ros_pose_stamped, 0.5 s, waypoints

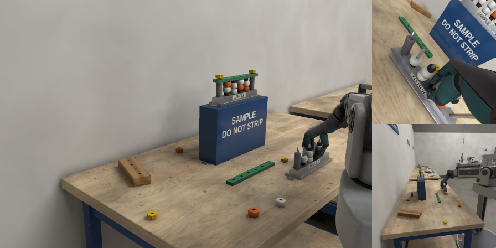R 242 -502 48, 0 0 -100, 100 0 0, 14, tips 15 33 122, 21 62 123, 4 63 123, -12 56 120, -27 57 108. Base. Camera 156 858 526, 39 -88 -27, -91 -41 0
pose: {position: {x: 0.2416, y: -0.5019, z: 0.0482}, orientation: {x: -0.708, y: -0.706, z: -0.001, w: 0.000}}
gripper: {position: 0.0145}
thumb: {thumb_x: 0.0150, thumb_y: 0.0327, thumb_z: 0.1221}
index: {index_x: 0.0209, index_y: 0.0617, index_z: 0.1226}
middle: {middle_x: 0.0042, middle_y: 0.0626, middle_z: 0.1235}
ring: {ring_x: -0.0125, ring_y: 0.0558, ring_z: 0.1196}
little: {little_x: -0.0273, little_y: 0.0574, little_z: 0.1075}
base: {forward: 0.0000, left: 0.0000, turn_left: 0.000}

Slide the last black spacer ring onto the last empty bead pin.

pose: {position: {x: 0.2415, y: -0.5014, z: 0.0476}, orientation: {x: -0.708, y: -0.706, z: -0.001, w: 0.000}}
gripper: {position: 0.0256}
thumb: {thumb_x: 0.0149, thumb_y: 0.0262, thumb_z: 0.1221}
index: {index_x: 0.0209, index_y: 0.0686, index_z: 0.1227}
middle: {middle_x: 0.0038, middle_y: 0.0690, middle_z: 0.1227}
ring: {ring_x: -0.0125, ring_y: 0.0652, ring_z: 0.1196}
little: {little_x: -0.0273, little_y: 0.0662, little_z: 0.1077}
base: {forward: 0.0001, left: -0.0001, turn_left: 0.000}
